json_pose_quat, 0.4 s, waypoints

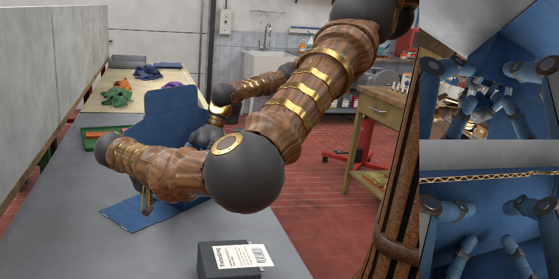R 523 96 31, 7 35 -93, 83 50 25, 63, tips 0 -41 178, 41 0 179, 0 42 179, -41 0 179. L 494 260 93, -6 -83 -56, 37 51 -78, 64, tips 0 41 179, 42 0 179, 0 -42 179, -42 0 179. Base. Camera -51 1076 558, 46 -83 -33, -86 -50 6
{"right": {"position": [0.523, 0.096, 0.031], "rotation": [0.054, -0.470, -0.864, -0.173], "gripper": 0.063, "thumb": [0.000, -0.041, 0.178], "index": [0.041, 0.000, 0.179], "middle": [0.000, 0.042, 0.179], "ring": [-0.041, 0.000, 0.179]}, "left": {"position": [0.494, 0.260, 0.093], "rotation": [0.062, 0.179, 0.865, -0.464], "gripper": 0.064, "thumb": [0.000, 0.041, 0.179], "index": [0.042, 0.000, 0.179], "middle": [0.000, -0.042, 0.179], "ring": [-0.042, 0.000, 0.179]}, "base": [0.000, 0.000, 0.000]}

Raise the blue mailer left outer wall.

{"right": {"position": [0.523, 0.095, 0.019], "rotation": [0.054, -0.469, -0.863, -0.181], "gripper": 0.074, "thumb": [0.000, -0.052, 0.182], "ring": [-0.060, 0.000, 0.184]}, "left": {"position": [0.519, 0.321, 0.097], "rotation": [0.033, 0.142, 0.876, -0.459], "thumb": [0.000, 0.042, 0.179], "index": [0.041, 0.000, 0.179], "ring": [-0.040, 0.000, 0.178]}}
